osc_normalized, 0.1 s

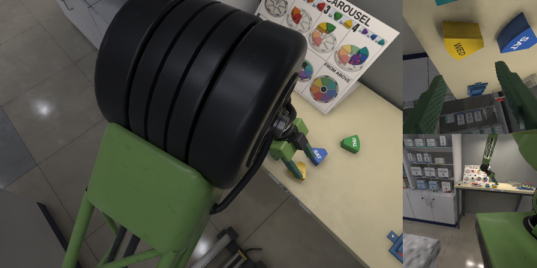R 829 -158 866, -5 -67 -74, 100 -8 0, 64. Base. Camera 469 -68 1596, 36 26 -90, 53 -84 -3

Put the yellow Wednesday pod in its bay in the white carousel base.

[0.004, -0.002, -0.056, 0.006, 0.002, 0.008, -0.23, 0.000, 0.000, 0.000]
